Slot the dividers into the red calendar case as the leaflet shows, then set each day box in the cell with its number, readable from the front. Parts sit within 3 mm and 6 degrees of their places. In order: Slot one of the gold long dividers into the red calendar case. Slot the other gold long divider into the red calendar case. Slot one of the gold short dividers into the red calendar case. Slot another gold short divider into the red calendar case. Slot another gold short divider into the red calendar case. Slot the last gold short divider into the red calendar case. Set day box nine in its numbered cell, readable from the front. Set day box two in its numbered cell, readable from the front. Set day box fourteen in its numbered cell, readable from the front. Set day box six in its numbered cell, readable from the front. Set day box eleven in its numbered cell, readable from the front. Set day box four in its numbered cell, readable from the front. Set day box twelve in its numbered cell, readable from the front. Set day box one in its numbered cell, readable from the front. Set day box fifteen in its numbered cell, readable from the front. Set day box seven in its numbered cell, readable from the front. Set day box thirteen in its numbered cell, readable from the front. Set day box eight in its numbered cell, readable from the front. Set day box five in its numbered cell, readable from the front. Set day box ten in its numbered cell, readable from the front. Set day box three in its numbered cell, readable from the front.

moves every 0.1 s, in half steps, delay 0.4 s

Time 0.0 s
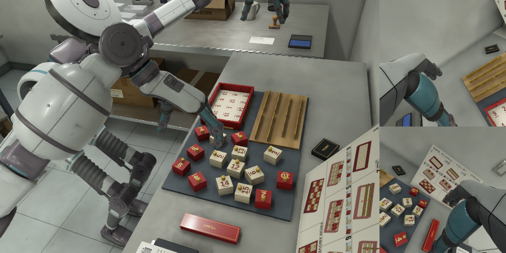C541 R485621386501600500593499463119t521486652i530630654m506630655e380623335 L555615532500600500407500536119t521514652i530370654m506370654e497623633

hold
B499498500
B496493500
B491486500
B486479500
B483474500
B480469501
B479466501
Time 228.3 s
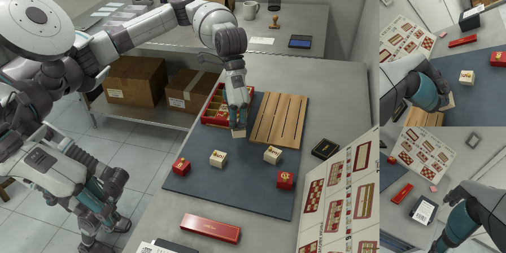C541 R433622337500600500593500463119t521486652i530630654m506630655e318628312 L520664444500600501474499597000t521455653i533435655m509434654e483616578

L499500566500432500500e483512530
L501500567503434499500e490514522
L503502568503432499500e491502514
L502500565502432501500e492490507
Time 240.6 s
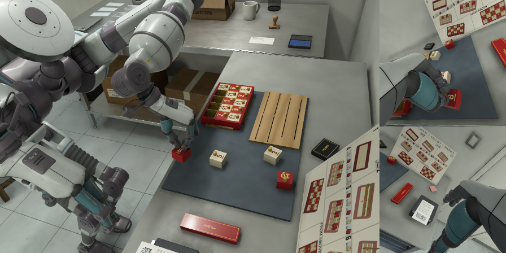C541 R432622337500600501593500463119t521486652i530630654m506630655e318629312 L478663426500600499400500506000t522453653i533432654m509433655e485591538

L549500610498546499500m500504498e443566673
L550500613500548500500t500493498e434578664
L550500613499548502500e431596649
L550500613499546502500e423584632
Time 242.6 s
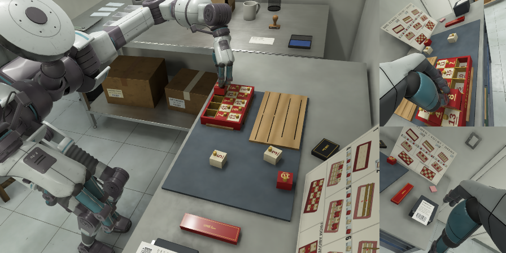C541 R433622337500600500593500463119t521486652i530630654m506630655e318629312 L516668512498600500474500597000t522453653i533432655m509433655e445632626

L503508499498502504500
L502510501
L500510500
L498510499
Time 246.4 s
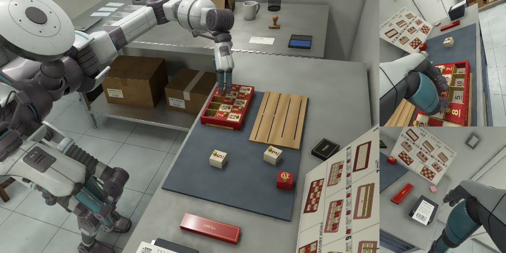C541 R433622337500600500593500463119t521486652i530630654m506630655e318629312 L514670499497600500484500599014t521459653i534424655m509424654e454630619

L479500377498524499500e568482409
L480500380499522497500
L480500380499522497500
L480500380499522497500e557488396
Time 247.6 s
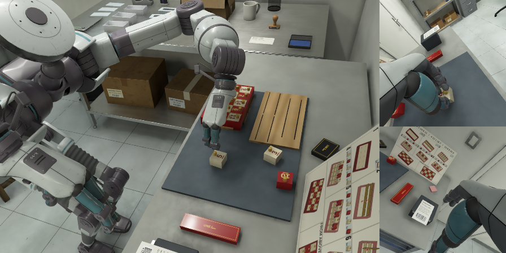C541 R433622337500600500593500463119t521486652i530630654m506630655e318629312 L502672429500600502529498596014t521459653i534424655m509424654e489622564

hold
hold
L500506500
L500514500
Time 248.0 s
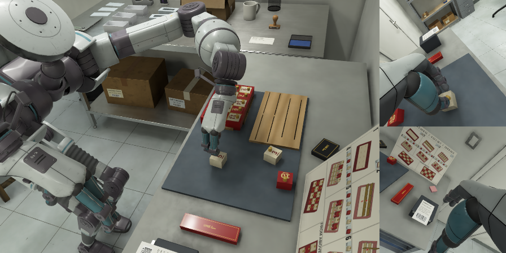C541 R433622337500600500593500463119t521486652i530630654m506630655e318629312 L502672426500600501531499595014t521459653i534424655m509424654e491622559

L500522500
L500524500
L500520500
L500514500
hold
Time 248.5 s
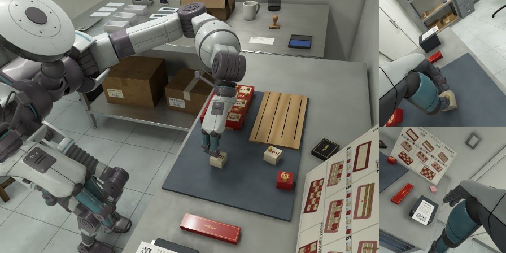C541 R433622337500600500593500463119t521486652i530630654m506630655e318629312 L502674426500600502531498595014t521459653i534424655m509424654e491623559

hold
Li500502500m500501500
Lt500496500i500505500m500505500
hold
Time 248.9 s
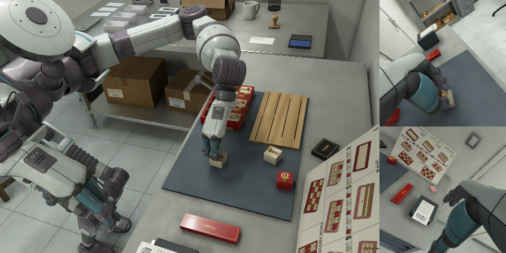C541 R433622337500600500593500463119t521486652i530630654m506630655e318629312 L502678426500600502531498595014t521459653i534424655m509424654e491625559

Li500505500m500505500
L500502500t500497500i500505500m500505500
Lt500497500i500505500m500505500
Lt500502501i500505500m500505500
Lt500498499i499501499m500501499
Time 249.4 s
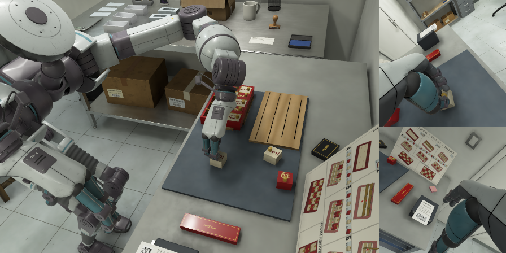C541 R433622337500600500593500463119t521486652i530630654m506630655e318629312 L502678426500600501531499595008t521456653i534428655m509428654e491625559

Lt501494498i499501499m500501498
Lt501491497i499501499m499501498
Li500503499m499503499
hold
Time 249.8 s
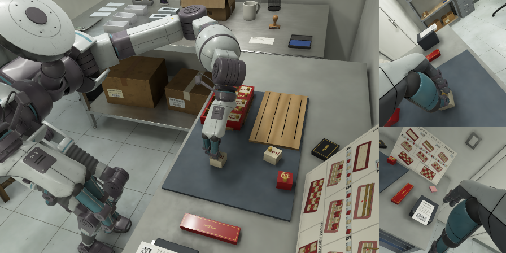C541 R433622337500600500593500463119t521486652i530630654m506630655e318629312 L502678426500600501531499595002t521455653i534433655m509433655e491625559

Li499504499
Lt500495499i499503499
Lt500496499
L500500500t501495499
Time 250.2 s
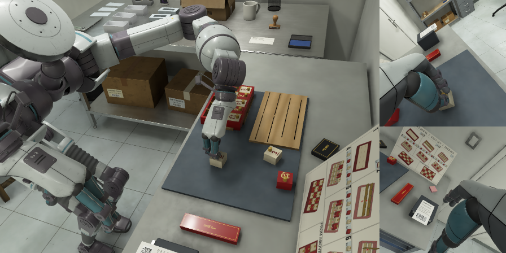C541 R433622337500600500593500463119t521486652i530630654m506630655e318629312 L502678426500600501531499595000t522454652i533433655m509433654e491625559

L500494500
L500484500t501494498i499503499
L500460500i499504499m500502499e496478503
L499442502498496499500t500495499i499503499e495468502
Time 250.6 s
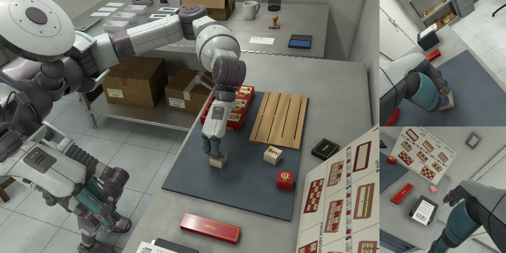C541 R433622337500600500593500463119t521486652i530630654m506630655e318629312 L502678426500600501531499595000t521454653i534433655m508434654e491625559

L502436510498488499500t500496499e491466514
L502448519500476500500e485468531
L504470533500458500500e477466553
L506488543500446500500e469460565
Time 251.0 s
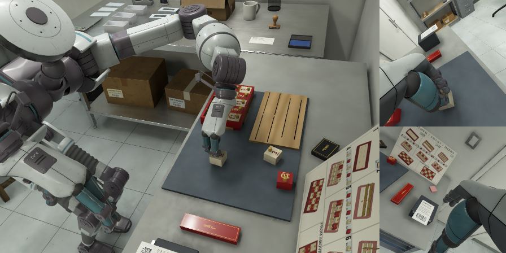C541 R433622337500600500593500463119t521486652i530630654m506630655e318629312 L502674426500600501531499595000t522453652i533433655m508434654e491624559

L506496552498438499500t501494499
L505500554498432499500t501493498i499504499
L505498554498430499500
L505500554500432500500t501493498i499505498m500503499
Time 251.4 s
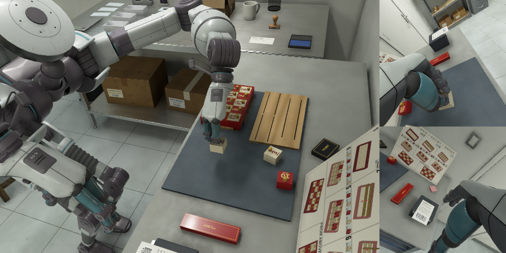C541 R433622337500600500593500463119t521486652i530630654m506630655e318629312 L502664430500600501514499599000t521454653i533433655m508434654e488616565

L505500554500432500500e478496541
L508500553500432500500e484504532
L510502554500430500500e488498521
L508500553501430498500e497510512
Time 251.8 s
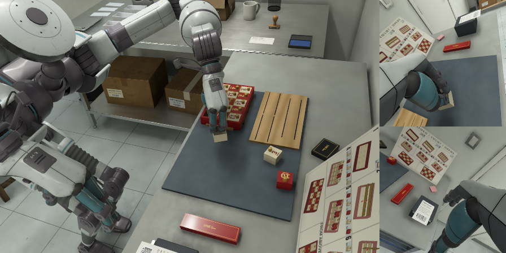C541 R433622337500600500593500463119t521486652i530630654m506630655e318629312 L504663441500600500466500594000t521453653i533433655m508434654e480609579

L506500552501430498500e500508504
L507502554501432498500
L508500553503432499500
L508500553503430499500
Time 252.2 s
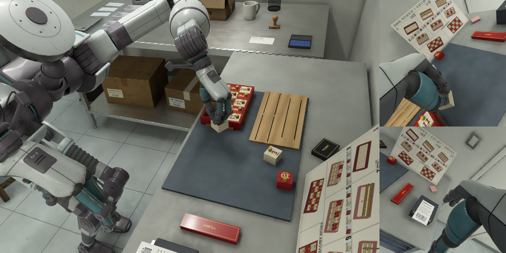C541 R433622337500600500593500463119t521486652i530630654m506630655e318629312 L505663452499600498425500567000t521453653i533433655m509434654e476609586

L506500552502430501500e506480478
L505500554502430501500e505478480
L507500554504430500500e509480473
L508502553504432500500e510486474
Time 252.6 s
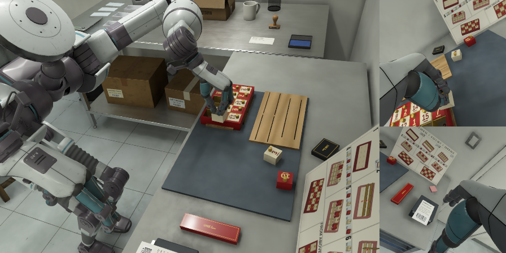C541 R433622337500600500593500463119t521486652i530630654m506630655e318629312 L507663463501600497403501522000t521453653i533433655m509434654e476610588

L507500550502432501500e506478474
L506500552502430501500e504476478
L505500554504430502500e506484478
L505502554504430502500e506490483
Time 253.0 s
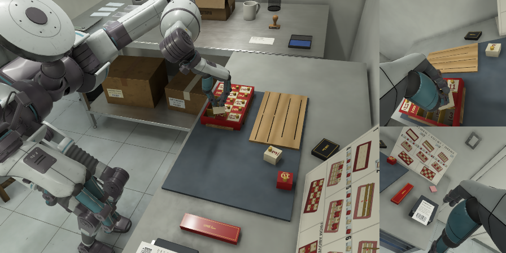C541 R433622337500600500593500463119t521486652i530630654m506630655e318629312 L508663474502600496404501472000t521453653i533433655m509434654e477607585

L508502553503432504500e499476484
L507504550503434504500e491458487
L506512543504442502500e493464488
L503520535504454502500e498484490
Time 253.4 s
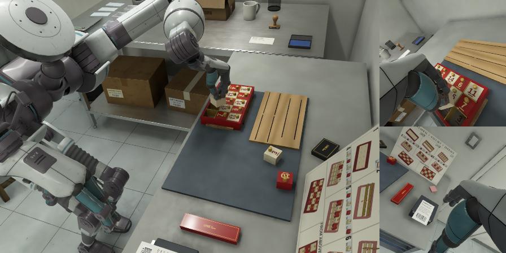C541 R433622337500600500593500463119t521486652i530630654m506630655e318629312 L510663486504600496429500429000t521453653i533433654m509434654e477603581

L503520521501470503500e502500496
L502514510501484503500e504504497
L500508504e502500496
hold
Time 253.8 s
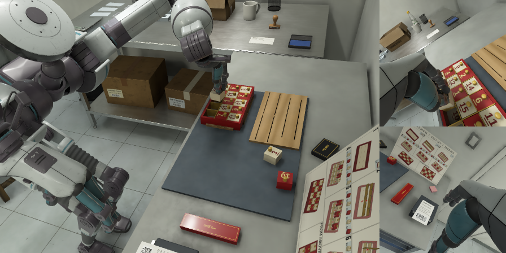C541 R433622337500600500593500463119t521486652i530630654m506630655e318629312 L511664496505600498469500405000t521453653i533433654m509434654e476598580

hold
hold
hold
L501502498501500503500
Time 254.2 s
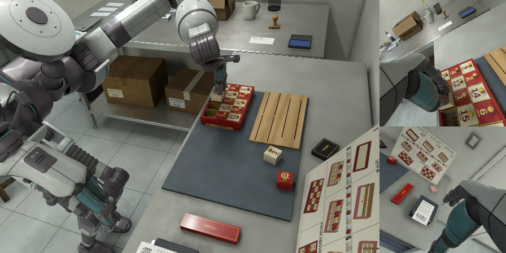C541 R433622337500600500593500463119t521486652i530630654m506630655e318629312 L512668499504600499483500401000t521453653i533433654m509434654e476598579

L501504498
L500508500501500503500
L500510500
L500512500
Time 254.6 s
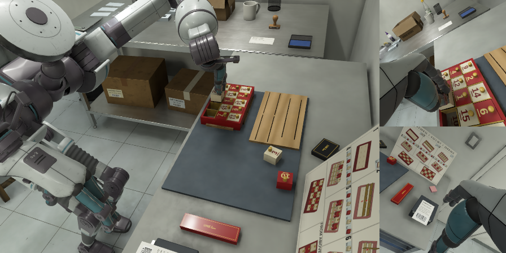C541 R433622337500600500593500463119t521486652i530630654m506630655e318629312 L512668499504600499483500401000t521453653i533433654m509434654e476597579

L500510500
L500510500
L500510500
L500510500
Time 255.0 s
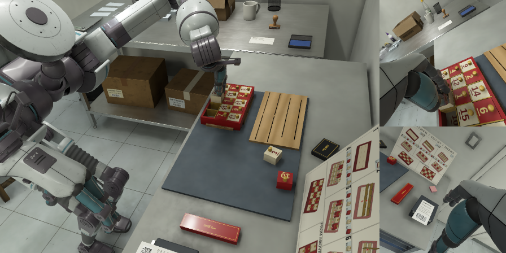C541 R433622337500600500593500463119t521486652i530630654m506630655e318629312 L512669499502600500483500401000t521453653i533433654m509434654e477598579

L500510500
L500510500
L499510502
L499510502
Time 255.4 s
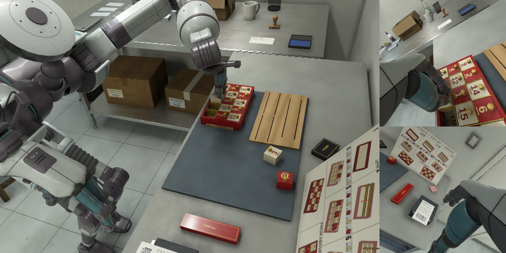C541 R433622337500600500593500463119t521486652i530630654m506630655e318629312 L512672499502600500483500401000t521453653i533433654m509434654e477599578

L500510500e501498498
L500510500
L500510500
L500512500
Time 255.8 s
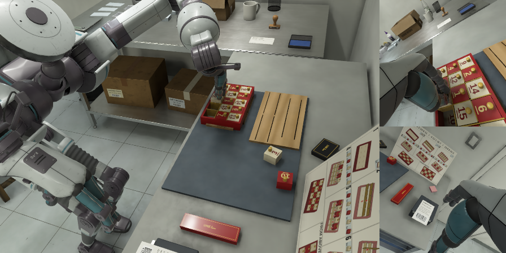C541 R433622337500600500593500463119t521486652i530630654m506630655e318629312 L512674499502600500483500401000t521453653i533433654m509434654e478600578

L500510500
L500506500
hold
hold
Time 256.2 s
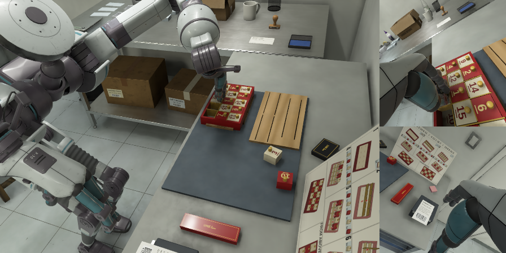C541 R433622337500600500593500463119t521486652i530630654m506630655e318629312 L512676499502600500483500401000t521453653i533433654m509434654e478600578

Lt501494498i499503499m500502499
Lt500499499i500499499m500497499
Lt500504500i500493500m500492500
Lt500506500i500492500m500491500
Lt500507501i500493500m501492501
Lt500506501m500497501
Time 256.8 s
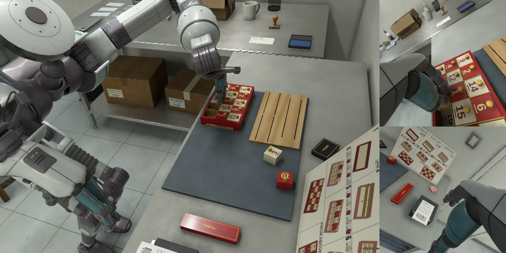C541 R433622337500600500593500463119t521486652i530630654m506630655e318629312 L512677499502600500483500401000t522453653i533433655m509434654e478601578

L500496500t500503501i500499501
L500488500
L503474495500504500500t500501500i500501500m500501500
L505462485500510500500t500499500
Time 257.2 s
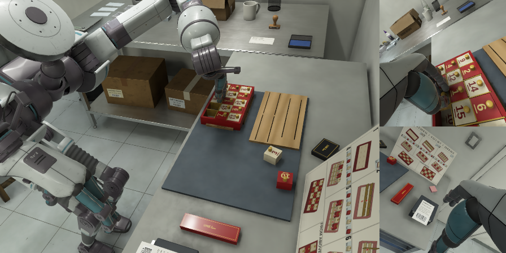C541 R433622337500600500593500463119t521486652i530630654m506630655e318629312 L512677499502600500483500401012t521458653i533426654m509425654e478601578

L513466464500522500500
L523482438500536500500t500499500e510480460
L534496412500552500500e516480443
L539498397500562500500e518486440
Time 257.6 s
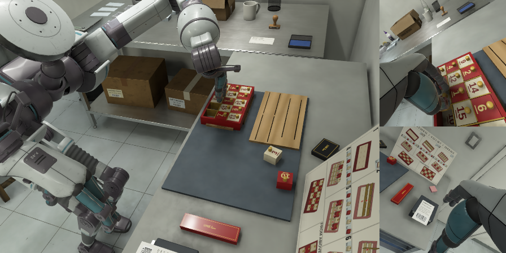C541 R433622337500600500593500463119t521486652i530630654m506630655e318629312 L512673498502600500481500402015t521461653i533425655m509424655e478599578

L542500389500568500500e518492444
L543500388499570497500e516496448
L544500386499570497500e515498451
L542500385496570498500e514504458
